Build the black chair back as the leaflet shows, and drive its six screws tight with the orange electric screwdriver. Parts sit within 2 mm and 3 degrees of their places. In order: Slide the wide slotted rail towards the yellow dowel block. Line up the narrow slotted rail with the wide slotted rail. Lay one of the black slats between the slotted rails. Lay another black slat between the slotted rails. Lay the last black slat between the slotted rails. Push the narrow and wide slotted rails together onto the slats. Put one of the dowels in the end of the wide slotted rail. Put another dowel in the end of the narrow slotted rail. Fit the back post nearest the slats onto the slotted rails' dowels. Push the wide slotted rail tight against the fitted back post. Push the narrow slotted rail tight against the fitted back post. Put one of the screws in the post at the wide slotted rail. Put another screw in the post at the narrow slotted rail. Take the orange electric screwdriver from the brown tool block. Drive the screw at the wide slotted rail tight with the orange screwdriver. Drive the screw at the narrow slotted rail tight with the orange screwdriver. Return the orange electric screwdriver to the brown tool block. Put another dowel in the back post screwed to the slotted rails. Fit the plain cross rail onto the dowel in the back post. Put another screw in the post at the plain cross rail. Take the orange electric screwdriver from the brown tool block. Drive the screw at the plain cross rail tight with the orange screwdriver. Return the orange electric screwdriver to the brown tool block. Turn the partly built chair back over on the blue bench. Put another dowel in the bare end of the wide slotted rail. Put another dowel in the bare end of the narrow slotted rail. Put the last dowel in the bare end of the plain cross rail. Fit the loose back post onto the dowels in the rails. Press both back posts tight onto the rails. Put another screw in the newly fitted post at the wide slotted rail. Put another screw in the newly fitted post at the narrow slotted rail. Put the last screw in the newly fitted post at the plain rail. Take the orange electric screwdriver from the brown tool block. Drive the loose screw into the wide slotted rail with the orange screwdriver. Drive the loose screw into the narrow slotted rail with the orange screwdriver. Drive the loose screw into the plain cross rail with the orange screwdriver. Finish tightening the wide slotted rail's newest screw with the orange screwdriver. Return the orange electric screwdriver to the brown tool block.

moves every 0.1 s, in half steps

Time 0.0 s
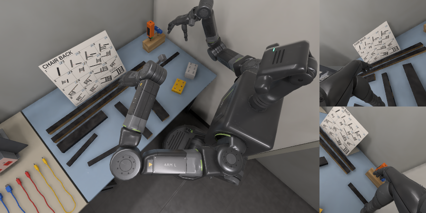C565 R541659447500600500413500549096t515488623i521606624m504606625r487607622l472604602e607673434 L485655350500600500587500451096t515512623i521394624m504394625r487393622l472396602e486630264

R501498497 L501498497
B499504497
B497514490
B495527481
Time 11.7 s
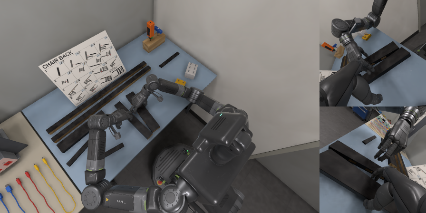C565 R487727355500600501420500440066t515508625i524589626m506588625r490540566l479539559e575709372 L466715326500600500431500428068t515495624i524412625m506412625r490460566l478461560e450689237

Ri500502500
R502498499
Rt500504500i500496500m500495500
hold
Ri500496500m500495500
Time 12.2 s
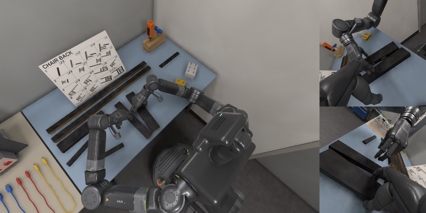C565 R487727355500600501420500440066t515506625i524588626m506587625r490540567l479539559e575709372 L466715326500600500431500428068t515495624i524412625m506412625r490460566l478461560e450689237

Rt500504500i500496500m500495500
Rt500504500i500496500m500495500
Ri500495500m500495500
Rt500498500i500495500m500495500
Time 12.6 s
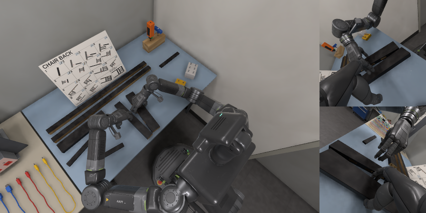C565 R487727355500600501420500440058t515509625i524583626m506582625r490540567l479539559e575709372 L466715326500600500431500428068t515495624i524412625m506412625r490460566l478461560e450689237

Rt500498500i500495500m501500500
Ri500495500
Ri500495500m500501500
Rt500507500i499497500m500496499r500500499
Rt501520499i499492499m499489498r500500497l500500498
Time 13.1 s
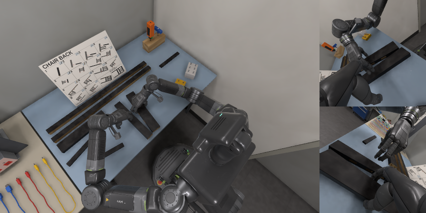C565 R487727355500600501420500440058t515507625i524578626m506581625r490540566l479539559e575709372 L466715326500600500431500428068t515495624i524412625m506412625r490460566l478461560e450689237

Rt502532495i499487497m499485496
Rt502533494i499485497m499485496r500500497l501500497
Rt502533494i498484497m500483496r500500497
Ri498483497r500500497l501501498
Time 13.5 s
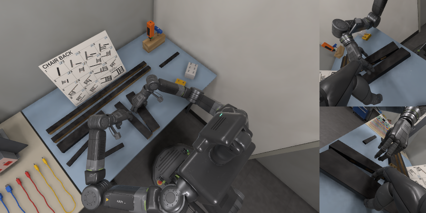C565 R487727355500600501420500440053t515510625i524577625m506579625r490540563l479539557e575709372 L466715326500600500431500428068t515495624i524412625m506412625r490460566l478461560e450689237

Rr500500497l501501498
Rt502533493r500500497l500500498
Ri499484497l500500498
R510498509r500501497l500500498
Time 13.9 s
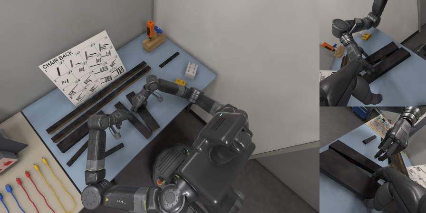C565 R487727355500600501420500440053t515510625i524576625m506578625r490540559l479540554e575709372 L466715326500600500431500428068t515495624i524412625m506412625r490460566l478461560e450689237

R524498527500496500500
R535496544500494500500i498484497l500501498
R541496555500494500500
R544498558500494500500r499501499
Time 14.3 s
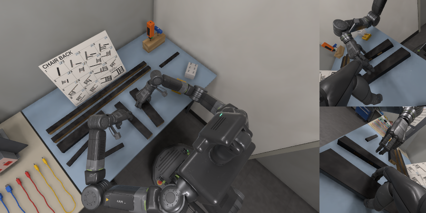C565 R494727365500600501422500437053t515510624i524576625m507578625r490541557l478541552e580709375 L466715326500600500431500428068t515495624i524412625m506412625r490460566l478461560e450689237

R547498559500494500500
R547498559500494500500
R545498560500494500500r500501499l500501499
R544498558500494500500 L509498505t500496500i500502500m500502500
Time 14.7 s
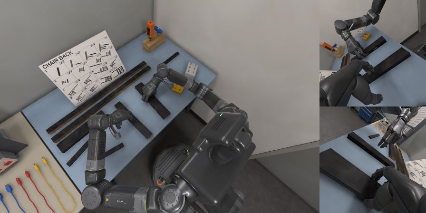C565 R503727377499600501425500434053t515510624i524576625m507578625r490542556l478542551e588707379 L466715326500600500431500428068t515495624i524412625m506412625r490460566l478461560e450689237

R544498558500494500500 L519500516t501483499i499508500m500508499r500500498l501500498
R546498557499494498500 L531502529t500495500i500502500m500502500r500500499l500500499
R544496558499494498500 L539502538t500502500
R540498553500494500500 L539502538r500500501l500500501
